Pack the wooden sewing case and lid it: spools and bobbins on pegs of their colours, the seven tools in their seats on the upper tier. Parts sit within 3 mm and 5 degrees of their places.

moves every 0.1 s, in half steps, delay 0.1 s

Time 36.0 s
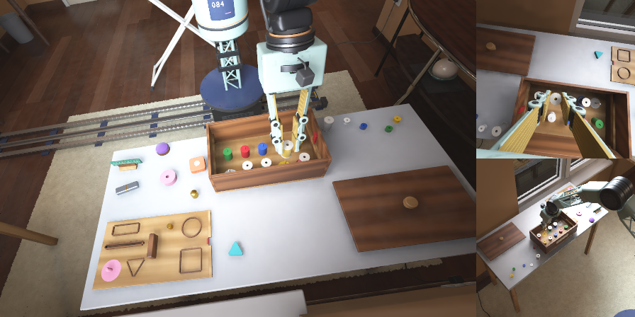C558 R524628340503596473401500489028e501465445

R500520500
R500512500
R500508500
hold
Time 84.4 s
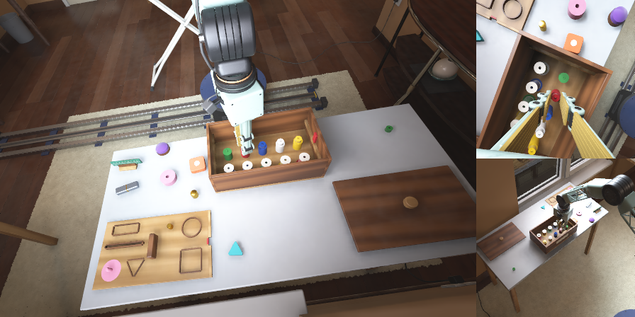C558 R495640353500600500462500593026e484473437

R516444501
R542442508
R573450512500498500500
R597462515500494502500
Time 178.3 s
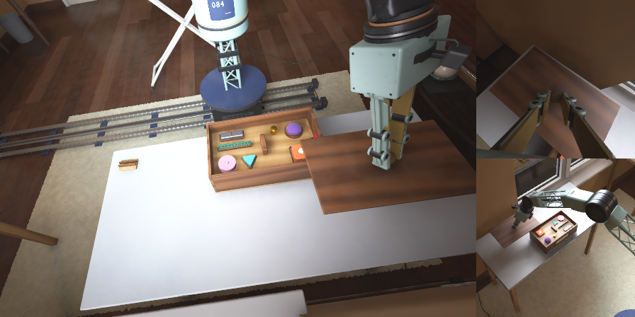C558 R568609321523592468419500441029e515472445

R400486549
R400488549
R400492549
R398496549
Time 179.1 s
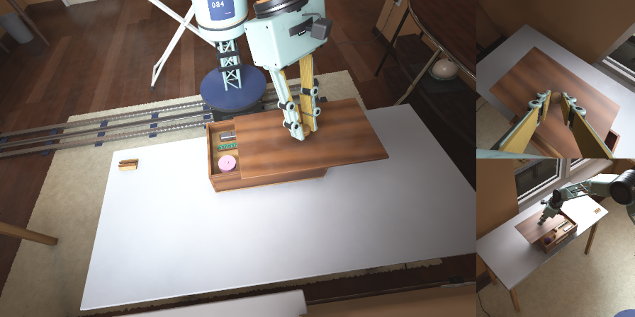C558 R524608343523592469419500441029e491449453

R406520547
R420530538
R441538529
R467540516
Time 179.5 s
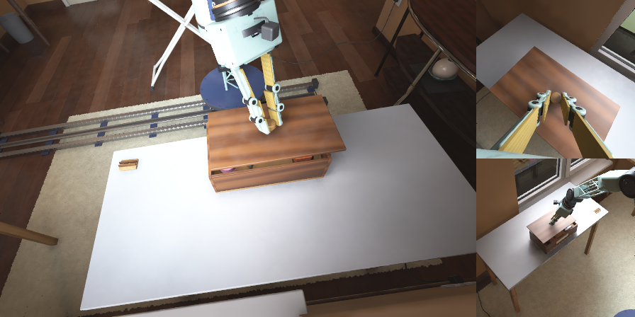C558 R510613349523592469419500441029e482447453

R486536507
R498522502500500502500
R502512500
R500504500
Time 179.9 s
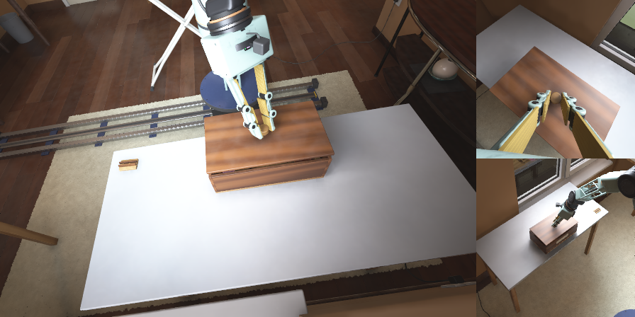C558 R509619350522593470419500441029e481450451

hold
hold
R500498500
hold
R500502500
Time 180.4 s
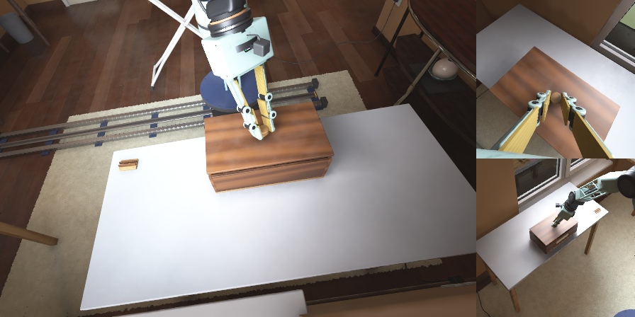C558 R508619350522593470419500441029e481450451

R500506500
R500510500
R500510502
R500510502
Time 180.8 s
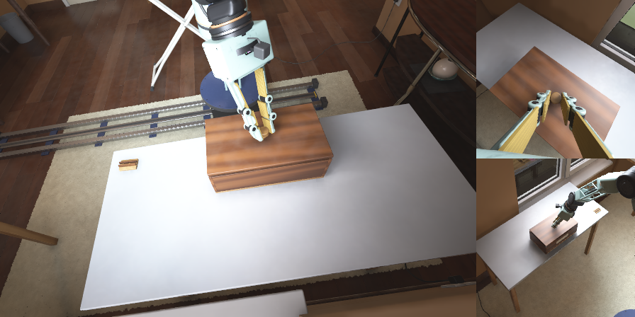C558 R509621350522593470419500441029e481451450

R500510500
R500508500
R500504500
hold
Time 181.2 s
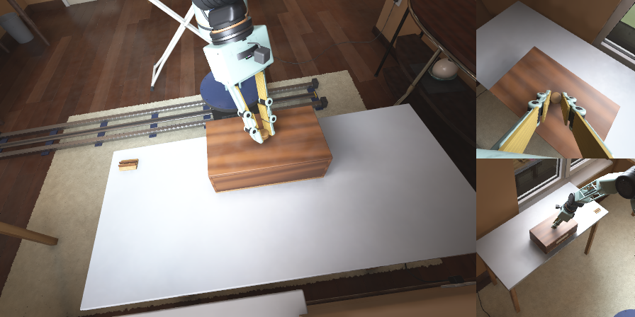C558 R509623350522593470419500441029e481453449

hold
R500502500500498500510
R500502500500498500505
hold
hold
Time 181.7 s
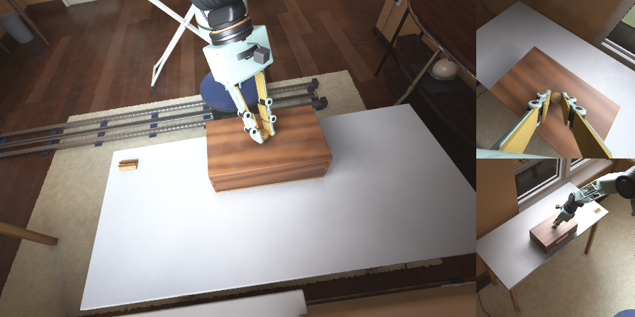C558 R509623350522593470420500440034e481453449

hold
hold
R500488500
R500472500500500500509
R500444502
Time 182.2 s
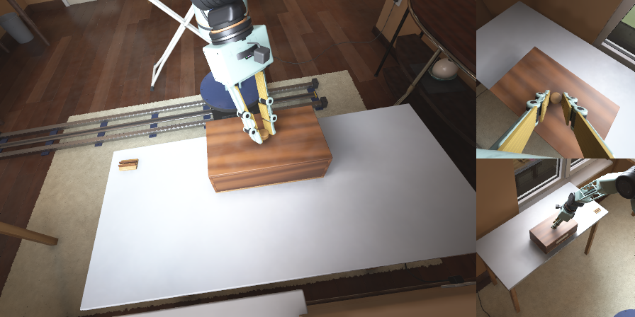C558 R509621350522593470420500440034e481451450

R500426504500500502513
R499430512504500504500
R497448520508500506503
R495462522512500507500
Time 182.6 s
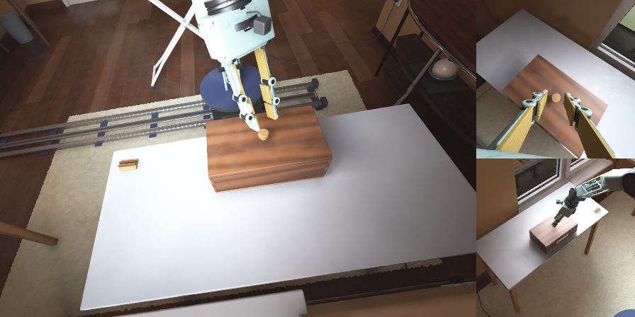C558 R508608352521594472420500440050e481443457

R495462528514500509506
R494460548521500515500
R491464567527500521504
R490466573529500523500
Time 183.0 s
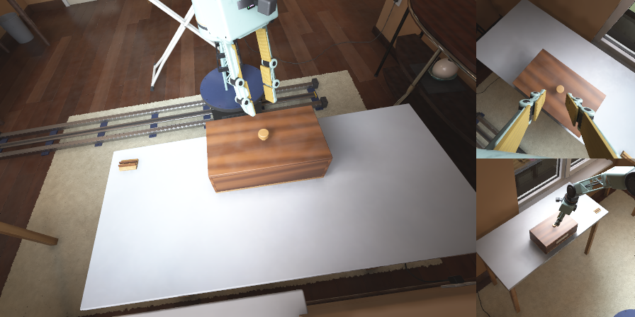C558 R507598364510598486420500440060e484437462

R487478565529500521504
R490488549523500517500
R496492532517500511500
hold
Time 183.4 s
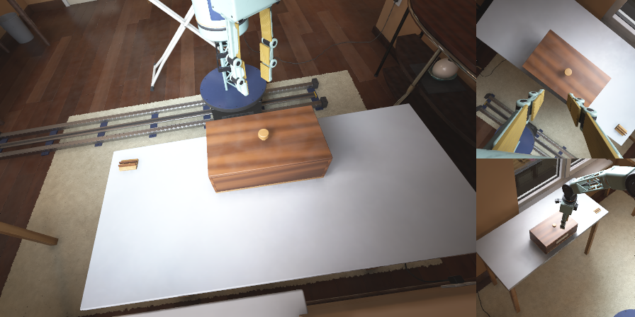C558 R505596372501600498420500440064e488436464

R500500504
R500500500502500502500
hold
hold
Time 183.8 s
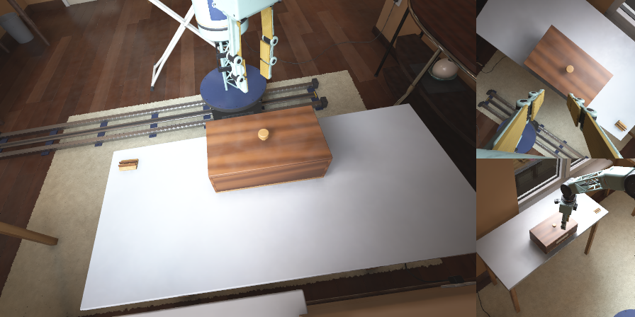C558 R505596373500600500420500440064e488437463

hold
hold
hold
hold
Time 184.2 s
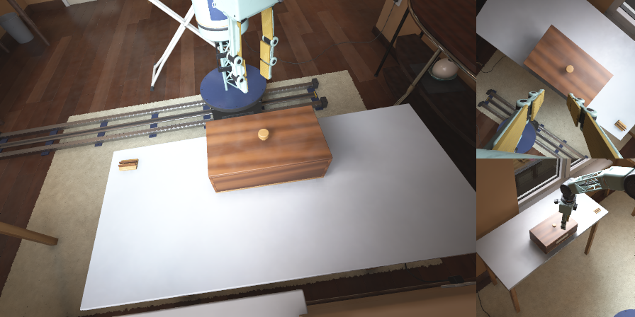C558 R505596373500600500420500440064e488437463

hold
hold
hold
hold
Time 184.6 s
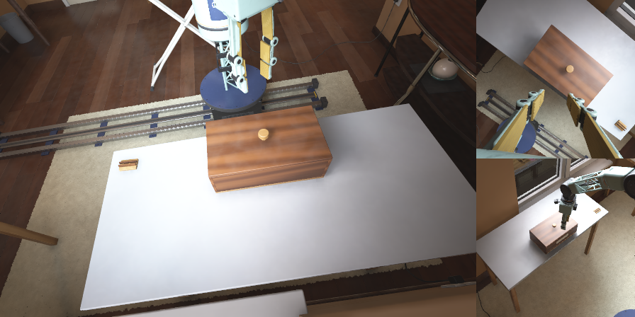C558 R505596373500600500420500440064e488437463

done
